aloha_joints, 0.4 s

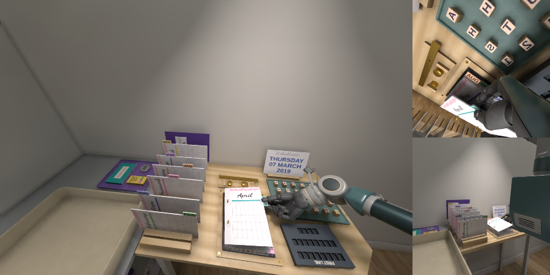R joints 75 81 -96 102 134 -55 94, 454 -230 78, 13 99 -11, -2 -10 -99, 0, tips 15 40 124, 23 53 124, 7 53 125, -10 43 56, -22 42 51. Torso joints 619. Base. Camera 141 -4 581, 84 0 -55, 0 -100 0
[1.307, 1.416, -1.681, 1.772, 2.338, -0.963, 1.647, 0.00, 0.015, 0.040, 0.124, 0.023, 0.053, 0.124, 0.007, 0.053, 0.125, -0.010, 0.043, 0.056, -0.022, 0.042, 0.051, 0.619, 0.000, 0.000, 0.000]

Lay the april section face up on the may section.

[1.343, 1.397, -1.690, 1.802, 2.172, -0.983, 1.782, 0.00, 0.017, 0.061, 0.115, 0.021, 0.043, 0.120, 0.006, 0.043, 0.120, -0.010, 0.043, 0.056, -0.021, 0.041, 0.052, 0.619, 0.000, 0.000, -0.001]
